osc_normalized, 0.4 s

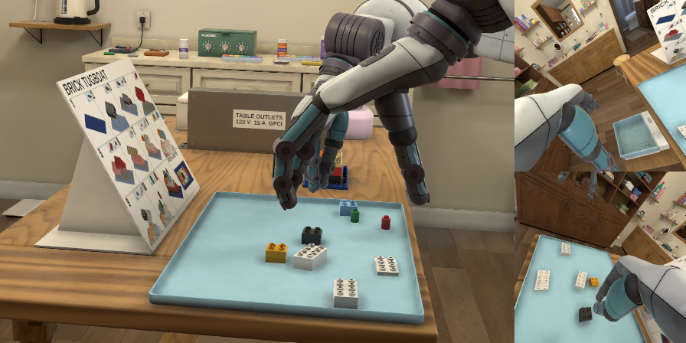R 704 94 114, 1 1 -100, 42 91 1, 0, tips 21 46 153, 24 69 155, 9 54 93. L 582 542 215, 0 0 -100, -94 -33 0, 119, tips 22 14 152, 30 -130 154, 6 -130 154. Base. Camera 458 1436 438, 24 -94 -23, -97 -26 4

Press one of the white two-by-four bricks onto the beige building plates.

[-0.013, 0.075, 0.038, 0.000, 0.000, 0.039, 0.84, 0.001, -0.077, 0.000, -0.010, 0.084, 0.001, 0.000, 0.000, 0.000, 0.000, 0.000, 0.000, 0.000, 0.000, 0.000, -1.00, 0.000, 0.000, 0.000, 0.000, 0.000, 0.000, 0.000, 0.000, 0.000, 0.000, 0.000, 0.000]
